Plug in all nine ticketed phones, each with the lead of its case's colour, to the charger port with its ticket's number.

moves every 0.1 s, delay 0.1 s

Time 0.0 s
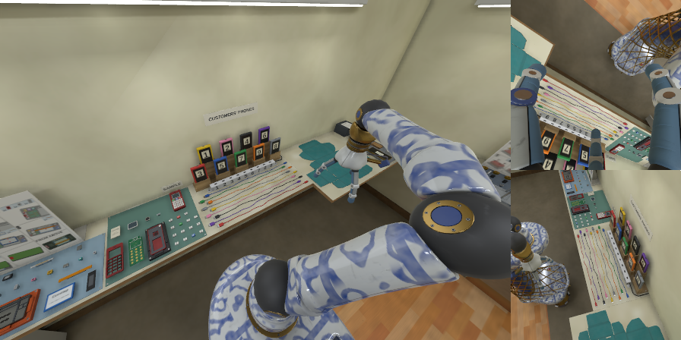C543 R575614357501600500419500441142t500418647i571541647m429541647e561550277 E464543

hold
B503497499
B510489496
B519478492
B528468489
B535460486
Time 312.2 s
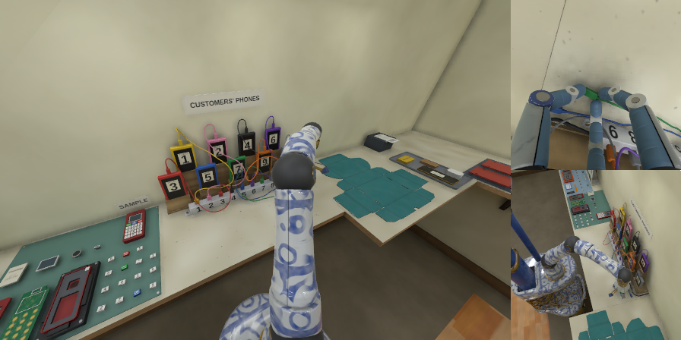C535 R548626402496600497408495461018t500475646i511507647m489507647e519557328 E474535

Rt500503499i496498497m506497497
Rt500506498i494496495m510495495
Ri494496496m509495496
R499501500t500506498m506495497
R499500500t500507498i493496497m506495497
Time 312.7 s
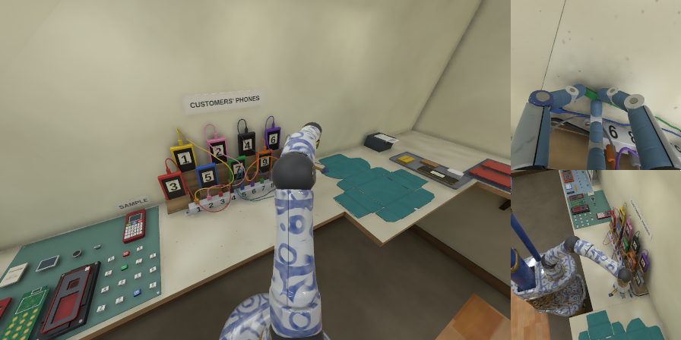C535 R548626401496600497408495461015t500475646i509505646m490506646e519557328 E474535

Rt500508498i492495496m508494496
R500498500t500509497i491494495m509493495
R500497500t500510496i491493494m510493494
R500494499t500508497i489494494m512494494
R500491499t500507497i489495493m513494493
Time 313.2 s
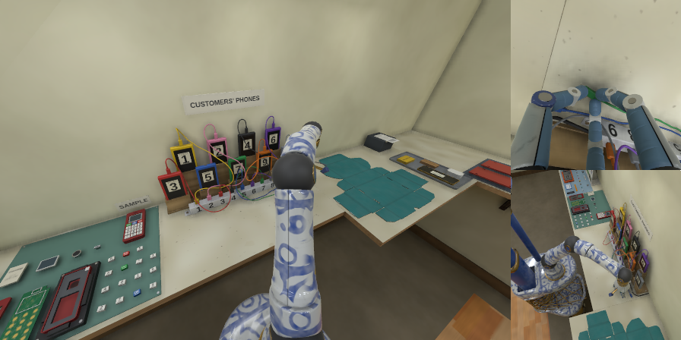C535 R548625401496600497408495461011t500479645i508503646m491504646e519557328 E474535

R500488500t500508497i488494493
R500488500t500509496i487494492m514493491e498501501
R500491500t500510496i486493492m515493491
Rt500511495i485493490m516492490
Rt500512495i484492490m517492489
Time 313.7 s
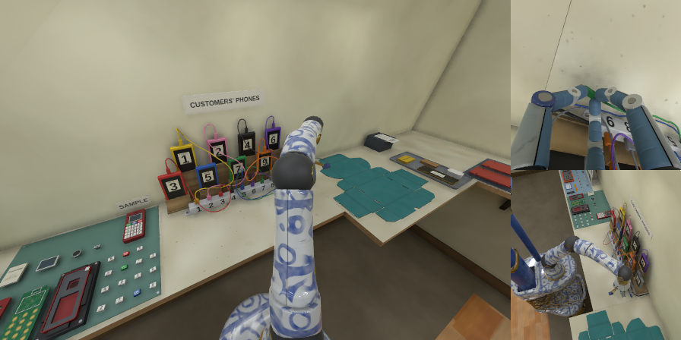C535 R548620401495600497408495461010t500478646i508503645m491503646e519557328 E474535

Rt500513494i483492489m518491488
R500498499500501500500
R499486497500508500500
R497472495499515500500
R491462492499523500500
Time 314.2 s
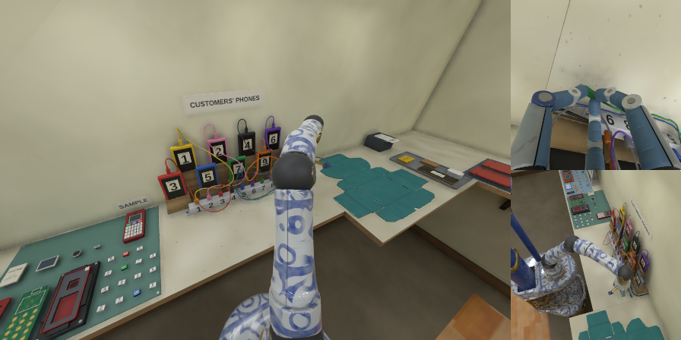C535 R548618401495600497407495465010t500478646i507502645m492503645e519556328 E474535

R486460491498528500500
R481461490498530499500
R478465490498530499500
R473467489498531500500
R472471490498531500500
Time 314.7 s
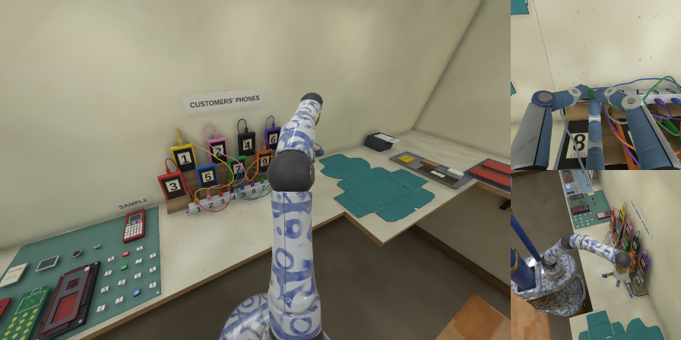C535 R540598396496600498401496513010t500478646i507502645m492503645e516553323 E474535

R470473491499531501500
R468475491501530502500
R468477490505529505500
R468480491510528508500e489480462
R468482491514526510500
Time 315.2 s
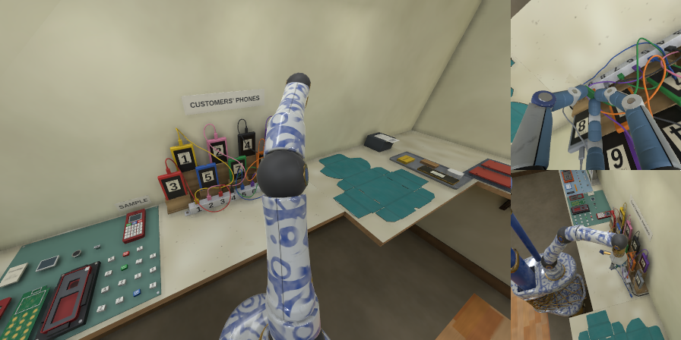C535 R525584392493600503422492562010t500478646i507502645m492503645e510548315 E474535

R467483492515524512500
R468485493517521515500
R468488495519518516500
R466490495522512515500
R464492497525507514500
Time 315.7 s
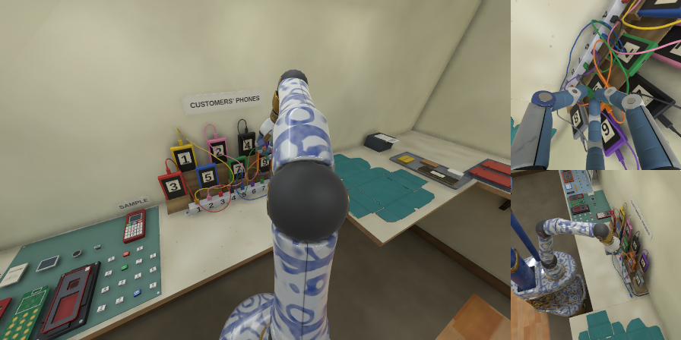C535 R507576389479591537458458580010t500478646i507502645m492503645e515538287 E474535

R464495500528503513500
R465499503529502513500
R466504507530501513500
R470508511528501512500
R478511513523501509500
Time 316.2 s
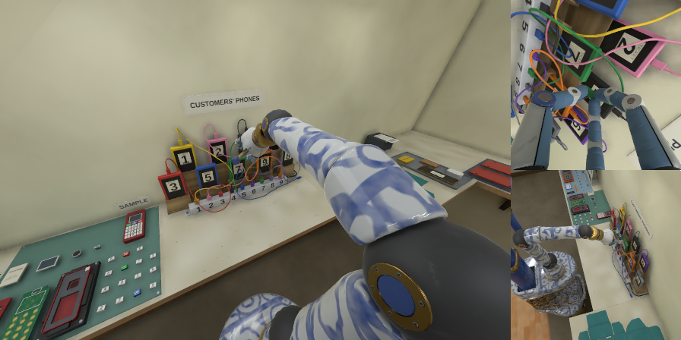C535 R488574392464556575479417551010t500478646i507502645m492503645e534539267 E474535

R486512513516501506500
R494508509509501503500
R498504504
hold
hold
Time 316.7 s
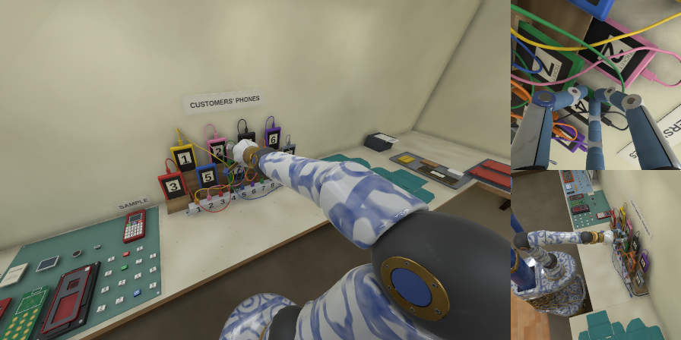C535 R481578397461532586488405529010t500478646i507502645m492503645e537539270 E474535

R500502500500499499500
R501504499
R501505499
R500504500
R499503501
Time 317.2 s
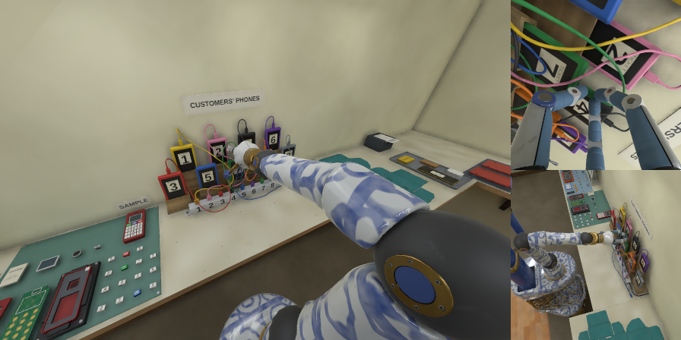C535 R481579396460532586487405529010t500478646i507502645m492503645e538539270 E474535

R499502501
R500503501t500502499i486496492m515496492
R500504502t500497502i491499496m510499496
R500507501t500494503i494501498m507500498
R499509500t500495503i494500498
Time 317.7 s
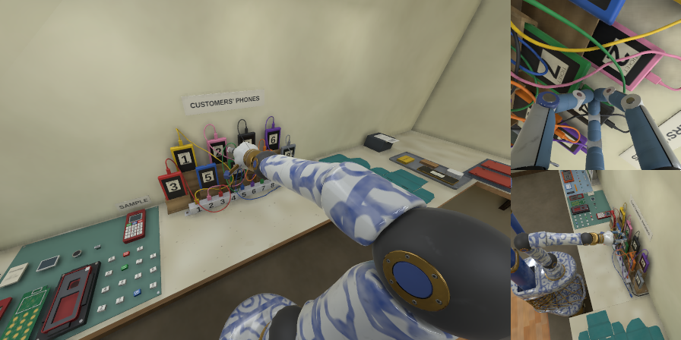C535 R481580397460531586488405529003t500487642i507501645m492502646e538539271 E474535

R499508500i493498497
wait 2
Rt500501500
hold
R500500501500500500500
Rm508494496
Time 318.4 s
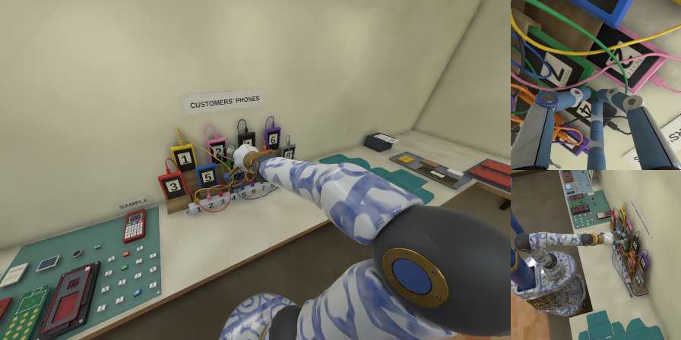C535 R481582397460531586488405529009t500483644i508506647m492506647e538539272 E474535

Ri492495496
Rm508495496
hold
hold
Rt500501500
Ri492496496
hold
hold
Rm509495495
hold
hold
hold
Ri491496496
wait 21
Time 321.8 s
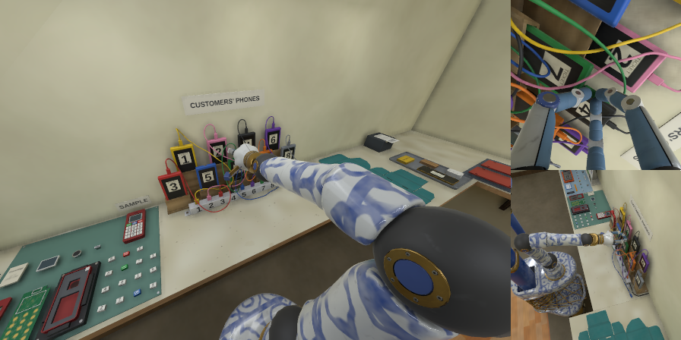C535 R481581397460531586488405528006t500484644i508504647m492504647e539539272 E474535

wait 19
R499507500
R499511499497500499500
R500510499491500496500
R500507500485500493500i492493495
R498505502482500491500
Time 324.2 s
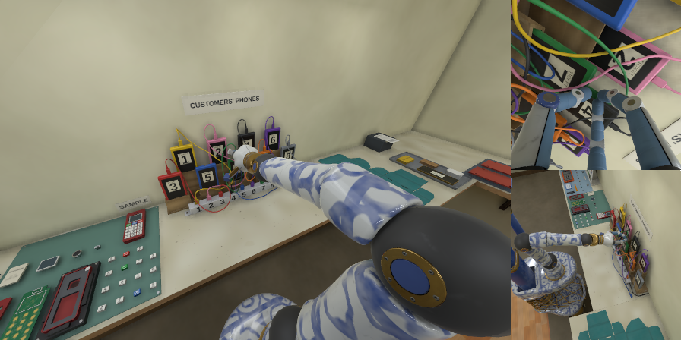C535 R481583396461535585486406532009t500484644i507508648m492509648e537539272 E474535

R498504502481500491500
R498504502481500490500
R499504501482500491500
R499506501487500494500
R499508501
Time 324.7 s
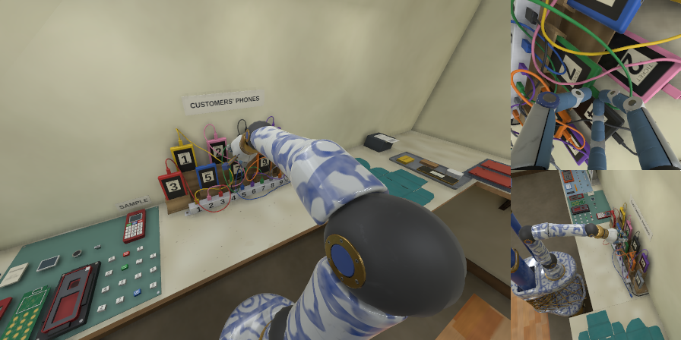C535 R482582396469563571474423558011t500484645i507509648m492509648e526537275 E474535

hold
hold
hold
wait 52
R499506501i491491495
R499502501t500499501i494493496m506492496
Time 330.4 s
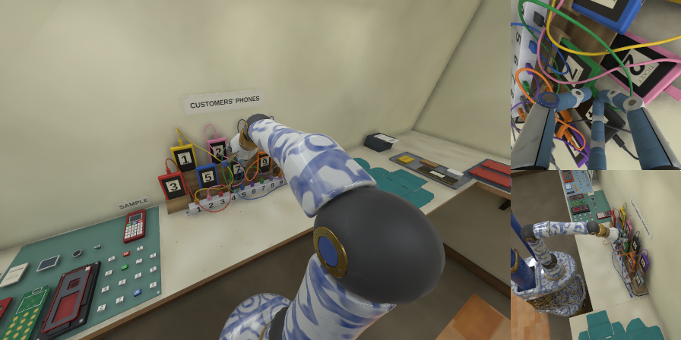C535 R482582396470566568473425561010t500484645i508509648m492509648e524537276 E474535

Rt500495501i504498498m497498498
R499503501t500492502i512504499m489504499
R500502499t500492502i514506500m487505500
R501499497t500495501i514506500m486505500
R503494494i507503500m493503500
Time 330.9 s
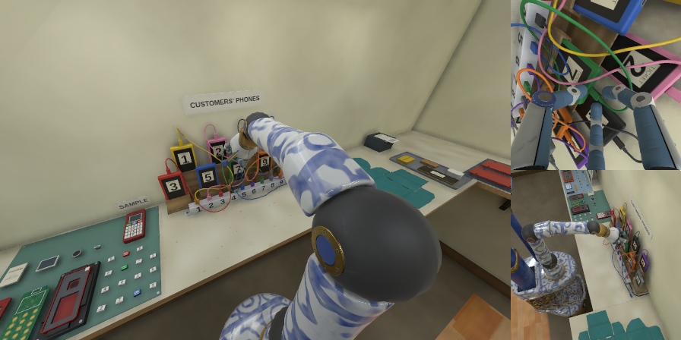C535 R482582396470568567472426562028t500476647i518511646m482511647e524537276 E474535

R505491491i502501500m498501500
R513489485496500498500
R525489481492500496500
R543493484488500495500
R557499492485499493500
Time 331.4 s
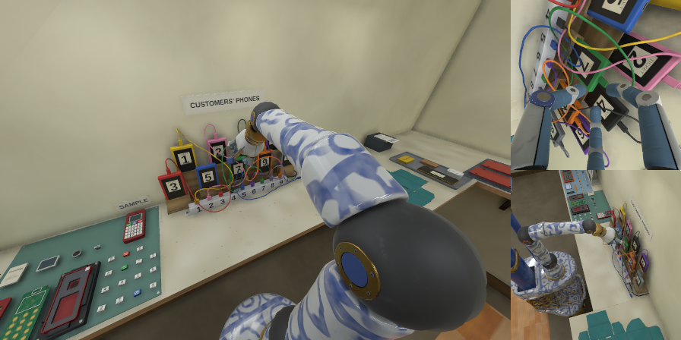C535 R489578389472573562470432567034t500475647i522513646m478512647e528537272 E474535

R563507502484497491500
R564513511485495489500
R562518517487491488500
R560522520488488487500
R557526522488485487500
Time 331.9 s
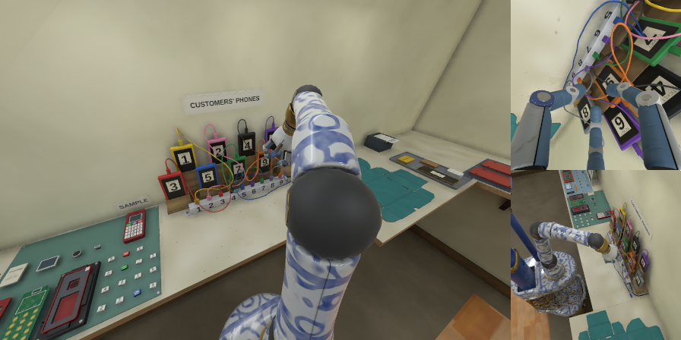C535 R522583391482590539453457577034t500475647i522513646m478512647e518538285 E474535

R555530524488483487500
R552535526489481488500
R548540526489481489500
R540547524489481491500
R531550522489481492500
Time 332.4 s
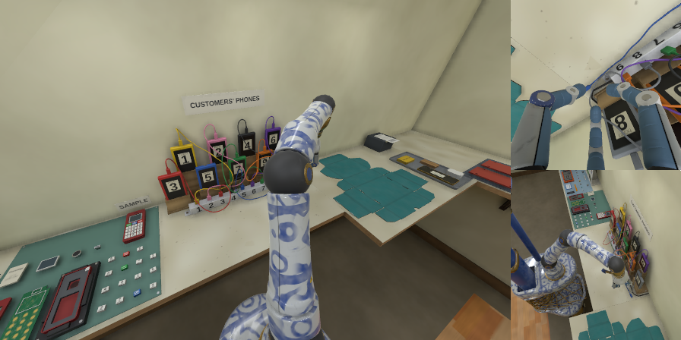C535 R549601403493599514424485563034t500475647i522513646m478512647e514551321 E474535

R519543516492485494500
R508532510495491496500
R501517504
R500506501500499499500
hold
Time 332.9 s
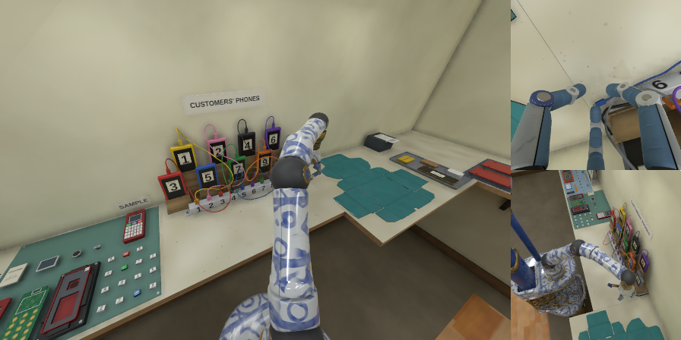C535 R556618408498600502413497548034t500475647i522513646m478512647e519564336 E474535

hold
R495506508500499499500
R490512516500498499500
R490514518500498500500
R494511514
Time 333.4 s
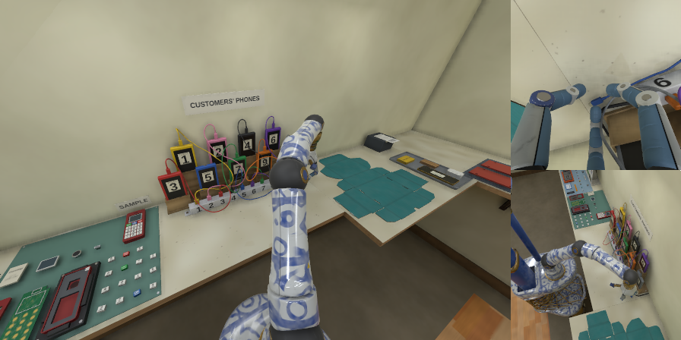C535 R553622412499600502411499546034t500475647i522513646m478512647e519566337 E474535

R497509509
R498509504
R500506499
R502502495e494497497
R503500491
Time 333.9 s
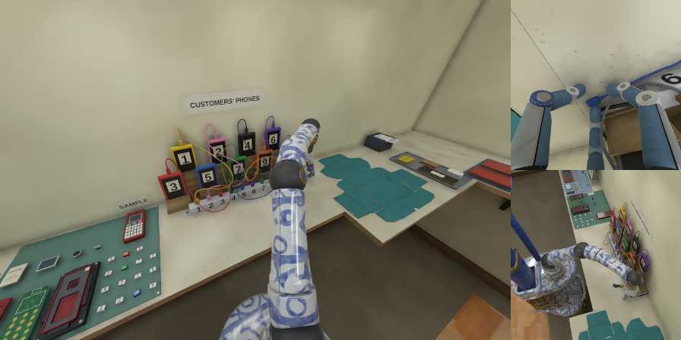C535 R552626415499600502411498546034t500475647i522513646m478512646e519570340 E474535

R504500487
R506500484
R507500482
R507499482
R506499482
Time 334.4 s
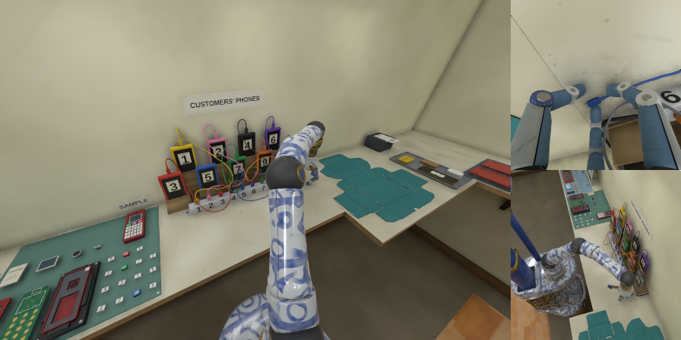C535 R555626408499600502411498546034t500475647i522513646m478512647e516564336 E474535

R505500485
R503499489
R502494495
R500489500500498500500
R500489503500490500500
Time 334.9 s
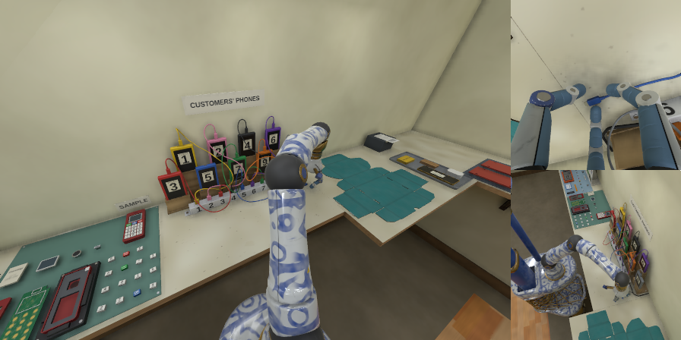C535 R557624402499600502411498546034t500475647i522513646m478512647e515559331 E474535

R499493503499480501500
R500497503499475501500
R500498503499475501500
R499497504500475501500
R499497504500475501500e505505505
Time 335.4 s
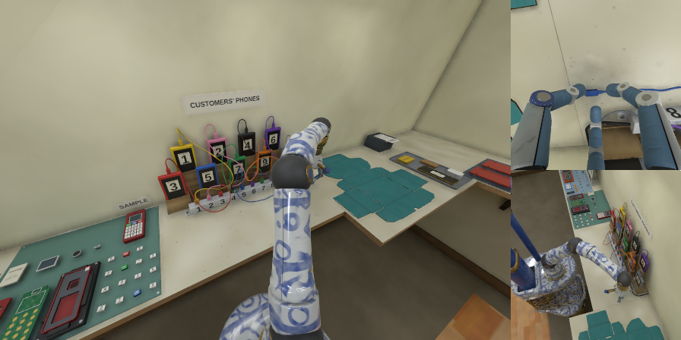C535 R557621404497600500401497511034t500475647i522513646m478512647e519560332 E474535

R499497504499475501500e505506506
R499497504499476501500e506505505
R500498502500485501500e504502503
hold
hold
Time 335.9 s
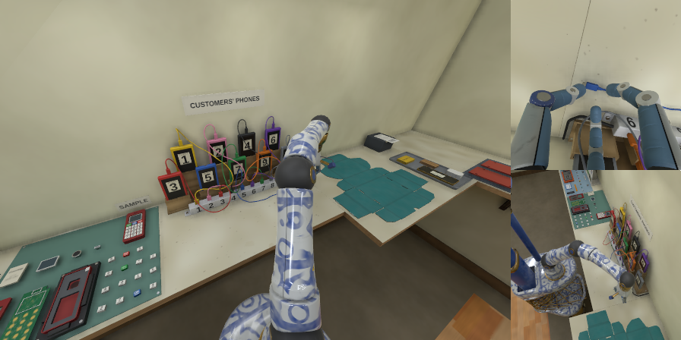C535 R556620405495600498403495475034t500475647i522513646m478512647e522563334 E474535

R500500500500500500500
R500501500500498500500
R498508499500489500500
R497516497500480500500
R497515498500484500500
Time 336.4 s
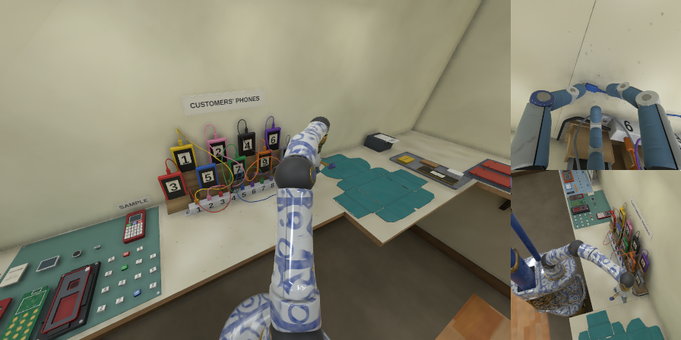C535 R556623405495600497407495465034t500475647i522513646m478512647e522563334 E474535

R499510499
hold
hold
hold
Ri496498500m504498500
hold
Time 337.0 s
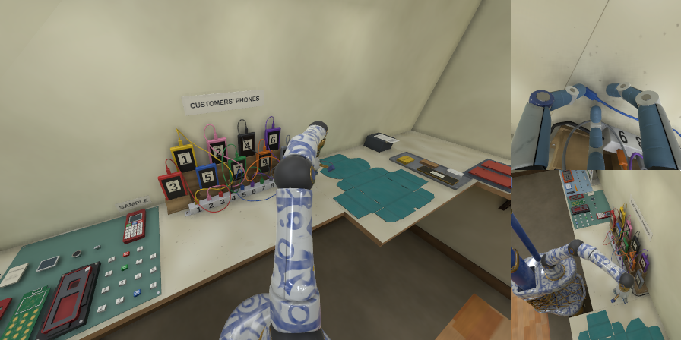C535 R555626405496600497411495455034t500475646i522513646m478512647e521562334 E474535

Ri496498500m504498500
Ri496497500m504497500
Ri496497500m504497500
Ri496497500m504497500
Ri496498500m505498500
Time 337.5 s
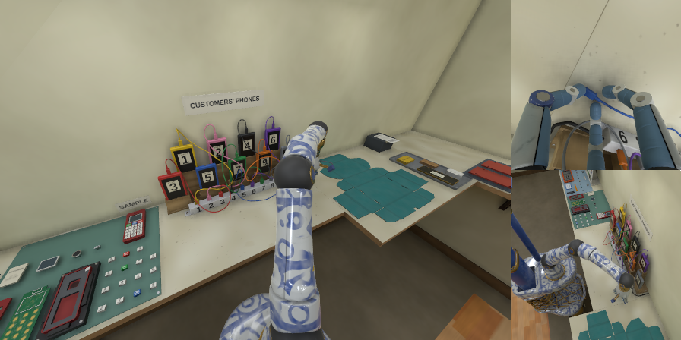C535 R555626405496600497411495455025t500475646i516509647m484509647e521562334 E474535

Ri496498500m505498500
Ri496498500m505498500
Ri496498500m505497500
Ri496497500m503498500
Ri495497500m500500499
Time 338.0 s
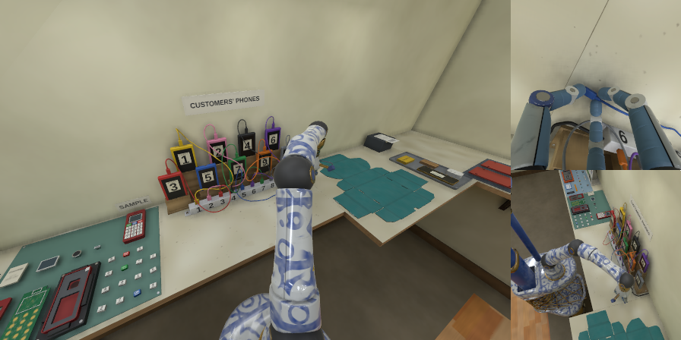C535 R555626405496600497411495455017t500475646i511506647m490506648e521562334 E474535

Ri495497500
Rt500503499i496498497m506496497
Rt500506498i493496495m510494495
Rm510494496
Rt500506498i492496495m510494495
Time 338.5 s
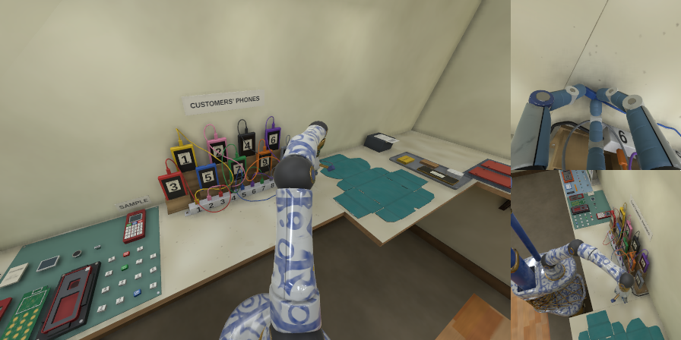C535 R555626405496600497411495455014t500475646i508505647m491505646e521562334 E474535

Rt500507498i491495495m510494495
R500502500i490495494m511494494
R500501500t500507498i489495493m512493493
R500500500t500507497i487494492m513493492
R500499500t500508497i486493492m514492492
R500496500t500509497i486493492m515492491
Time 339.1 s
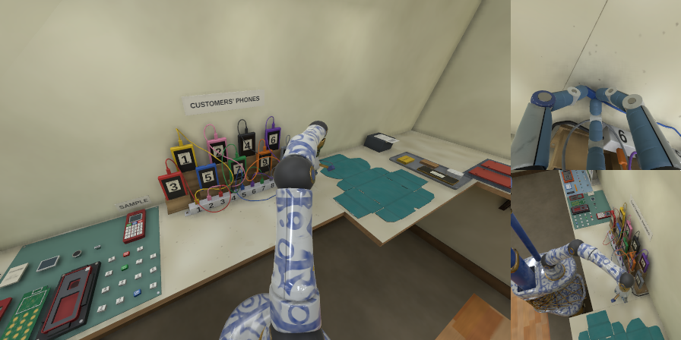C535 R555625405496600497411495455011t500478645i508503646m492504646e521562334 E474535

R500492500t500510496i485493490m516491490
R500489500t500511495i484493489m517491489
R500488500t500512495i482492489m518491489
R500489500t500513494i482492488m519490487
hold
